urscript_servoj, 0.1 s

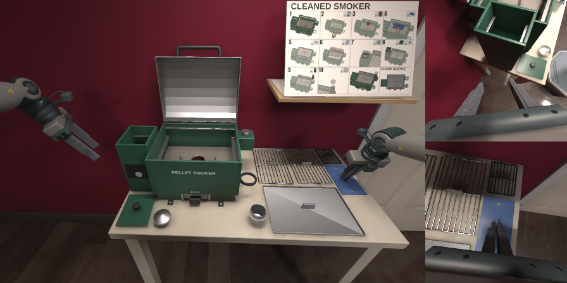R joints 84 86 -102 83 -96 54 20, 538 -746 21, 32 -12 -94, -34 -94 0, 5. L joints 105 24 -123 49 -38 68 111, 812 205 180, 7 -42 -91, -98 -17 0, 70. Torso joints 583. Base. Head -18 34. Camera 140 -29 607, 79 -25 -56, -31 -95 0
servoj([1.4719, 1.4977, -1.7723, 1.4493, -1.6700, 0.9413, 0.3565]) # right
rq_move(244) # right
servoj([1.8300, 0.4249, -2.1528, 0.8598, -0.6639, 1.1946, 1.9452]) # left
rq_move(115) # left
set_torso([0.583])
set_base([0.000, 0.000, 0.0000])
set_head([-0.3127, 0.5942])

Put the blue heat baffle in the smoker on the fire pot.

servoj([1.5084, 1.5181, -1.7371, 1.4854, -1.6850, 1.0135, 0.3666]) # right
rq_move(254) # right
servoj([1.8307, 0.4267, -2.1529, 0.8625, -0.6641, 1.1934, 1.9455]) # left
set_base([0.000, 0.000, -0.0002])
set_head([-0.3099, 0.5940])
